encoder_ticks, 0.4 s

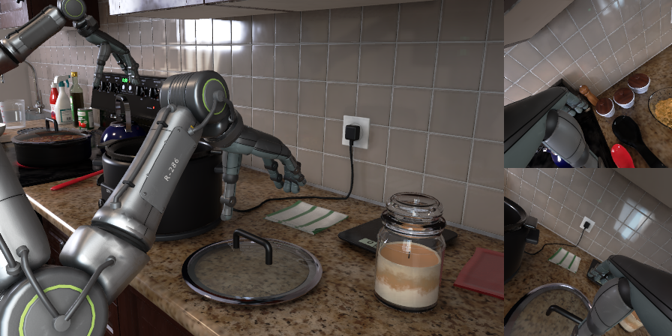R joints 6 19 131 16 -86 17, 553 -297 148, 19 10 -98, 98 -2 19, 114, tips 18 -13 147, 25 124 148, 5 125 149, -15 125 145, -33 123 122. L joints 34 52 98 48 -91 16, 688 496 307, 0 0 -100, -100 0 0, 114, tips 18 13 147, 25 -124 148, 5 -124 149, -15 -125 145, -33 -123 122. Torso joints 928. Camera 37 -846 403, 66 71 -26, 73 -68 0
2115,2263,3534,2233,1070,2247,114,18,-13,147,25,124,148,5,125,149,-15,125,145,-33,123,122,2432,2635,3165,2593,1012,2225,114,18,13,147,25,-124,148,5,-124,149,-15,-125,145,-33,-123,122,928

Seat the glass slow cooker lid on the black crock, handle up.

2118,2253,3534,2240,1060,2235,114,18,-13,147,25,124,148,5,125,149,-15,125,145,-33,123,122,2432,2635,3166,2593,1012,2225,114,18,13,147,25,-124,148,5,-124,149,-15,-125,145,-33,-123,122,928
